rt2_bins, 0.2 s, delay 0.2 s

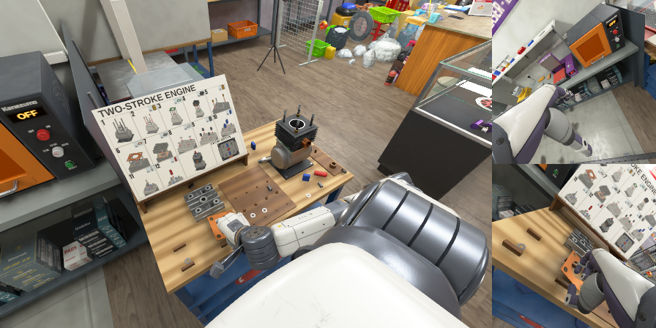R 361 -223 33, 16 -4 -99, 98 -15 16, 12, tips 17 28 107, 18 66 108, 6 44 74, -10 40 66, -21 39 60. L 394 467 515, 0 0 -100, -100 0 0, 96, tips 15 12 123, 21 -106 124, 4 -106 125, -13 -107 122, -28 -104 102. Base. Head -44 47. Camera 107 -55 686, 49 -48 -73, -70 -72 0

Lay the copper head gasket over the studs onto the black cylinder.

0 132 122 125 141 133 119 213 128 128 128 128 128 128 128 128 128 128 128 128 128 128 128 128 128 128 128 128 128 0 128 128 128 128 128 128 128 128 128 128 128 128 128 128 128 128 128 128 128 128
